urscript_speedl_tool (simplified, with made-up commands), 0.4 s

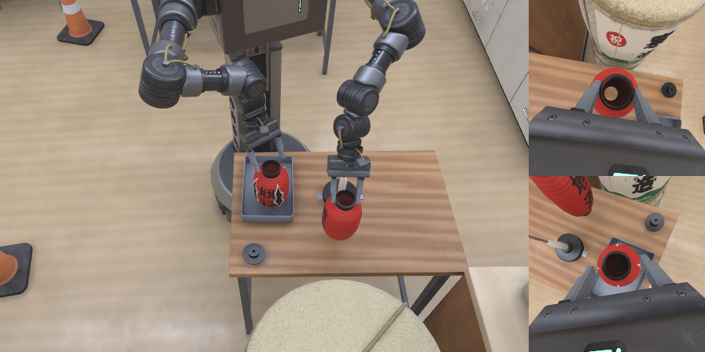R -1 1069 820, 27 88 -40, -83 0 -55, 80. L 211 1055 675, -2 83 -55, -100 0 5, 56. Base. Camera 2032, -1 81 58, 100 1 0

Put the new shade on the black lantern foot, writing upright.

right: speedl(in_tool([0.074, 0.151, 0.058, -0.09, 0.05, 0.15]), a=5)
right: rq_move(76)
left: speedl(in_tool([0.058, -0.011, -0.233, 0.01, -0.01, -0.04]), a=5)
left: rq_move(129)
set_base([0.000, 0.000, 0.000])
